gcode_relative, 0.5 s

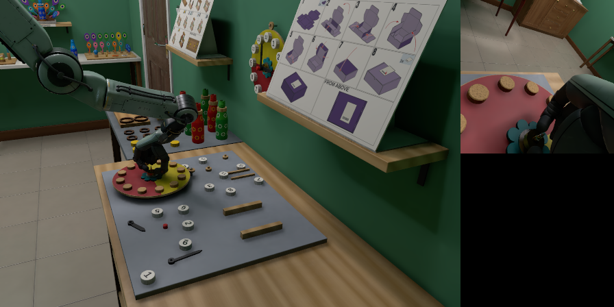R 492 -181 51, 0 0 -100, -7 100 0, 11, tips 22 34 129, 24 76 130, 8 52 89, -13 49 79. Base. Camera -303 -932 610, 79 45 -42, 51 -86 2

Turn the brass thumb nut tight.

G91 G1 X0.2 Y-3.9 Z-0.2 A-0.2 B0.2 C-50.6 S0.0
M100 (thumb) -0.2 3.5 -1.1
M100 (index) 0.4 -2.6 -1.2
M100 (middle) 0.0 -0.7 -4.5
M100 (ring) 0.0 0.1 -5.1
